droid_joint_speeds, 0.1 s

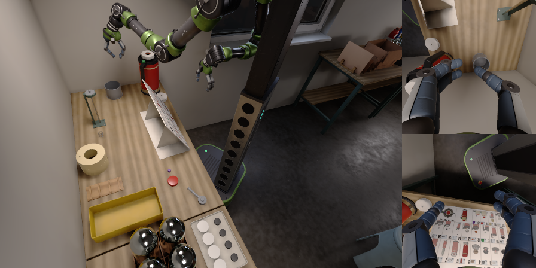R joints -70 -26 126 -40 -97 -97, 223 -44 265, 0 0 -100, -94 33 0, 92, tips 0 -55 146, 12 54 147, -12 54 147. L joints -10 35 72 -31 -84 -130, 696 175 369, -5 0 -100, 71 70 -4, 21, tips 0 19 144, 12 -20 146, -12 -19 146. Torso joints 799. Base. Camera -265 960 1041, 27 -61 -74, -85 -51 11

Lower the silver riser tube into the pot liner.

[0.00, 0.00, 0.00, 0.00, 0.00, 0.00, 0.27, 0.000, 0.000, 0.000, 0.000, 0.000, 0.000, 0.000, 0.000, 0.000, 0.42, -0.08, -0.04, 0.14, 0.30, -0.26, 0.91, 0.000, 0.000, 0.000, 0.000, 0.018, -0.001, 0.000, 0.013, -0.001, 0.000, 0.000, 0.000, 0.00]
